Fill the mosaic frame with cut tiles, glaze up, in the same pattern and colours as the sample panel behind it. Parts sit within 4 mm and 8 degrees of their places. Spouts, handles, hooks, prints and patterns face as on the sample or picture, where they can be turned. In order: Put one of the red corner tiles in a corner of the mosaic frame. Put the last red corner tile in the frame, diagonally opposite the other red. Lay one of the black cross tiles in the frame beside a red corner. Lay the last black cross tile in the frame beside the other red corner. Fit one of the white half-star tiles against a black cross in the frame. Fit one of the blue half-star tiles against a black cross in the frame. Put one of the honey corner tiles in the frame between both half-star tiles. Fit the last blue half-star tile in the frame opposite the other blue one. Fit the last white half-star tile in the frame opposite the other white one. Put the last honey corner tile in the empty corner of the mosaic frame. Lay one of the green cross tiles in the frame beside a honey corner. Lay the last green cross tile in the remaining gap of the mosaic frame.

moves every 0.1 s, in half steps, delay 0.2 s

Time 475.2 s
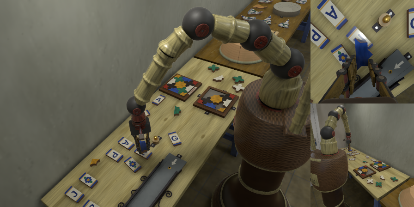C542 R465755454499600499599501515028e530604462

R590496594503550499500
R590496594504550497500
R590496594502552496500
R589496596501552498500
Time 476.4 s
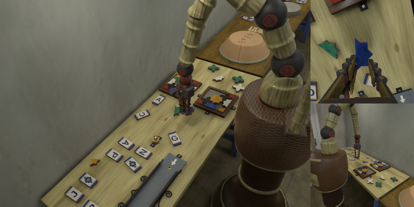C542 R521754515499600499553499415028e551586502

R590498594502550496500
R587498595501550498500
R587498595503552499500
R587498595503552499500
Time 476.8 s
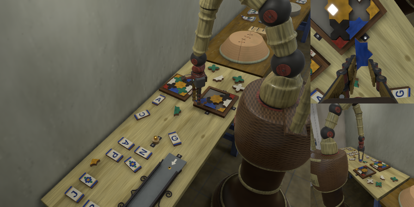C542 R540754535500600499518499402028e562585517

R588498593502552496500
R588500593502552496500
R586514593501550498500
R580528587501550498500
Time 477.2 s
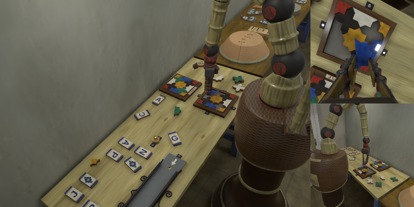C542 R559754556499600499479499402028e576585532

R563540568502542496500
R543546546504534497500
R522538523503522499500
R508522507503510499500
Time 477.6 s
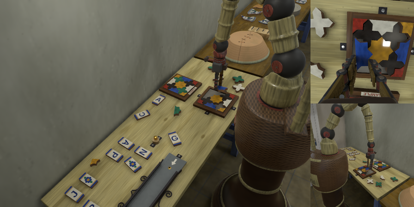C542 R574761572500600499447499415028e587591546

R502506501503504499500
R501500498
hold
hold
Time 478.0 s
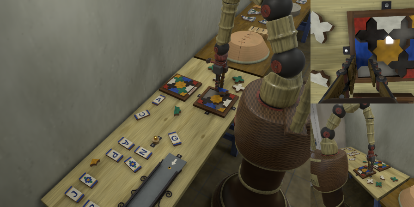C542 R576766574500600500440500420028e587596551

hold
hold
R498498495
hold
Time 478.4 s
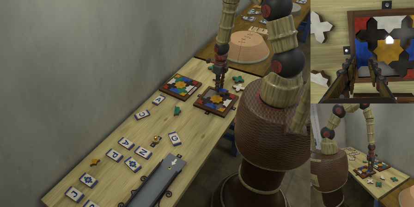C542 R576766575500600500441500420028e587596551

hold
hold
R504500497
R504502497
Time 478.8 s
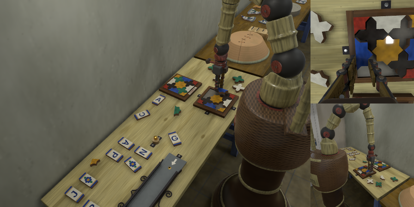C542 R576766574500600500441500420028e587596551

R504506497
R501508498
R501514498
R501516498
